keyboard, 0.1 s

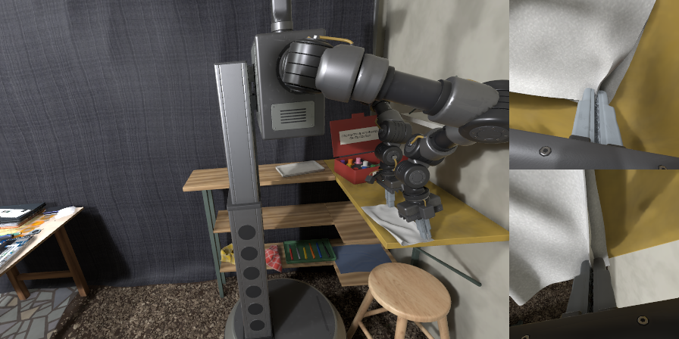R 493 526 696, 27 96 -12, 96 -25 11, 2. L 482 528 902, 14 99 1, -7 0 100, 2. Base. Camera 548, -3 36 93, 100 8 0

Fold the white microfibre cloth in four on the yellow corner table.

R> z20 L> r1 z20
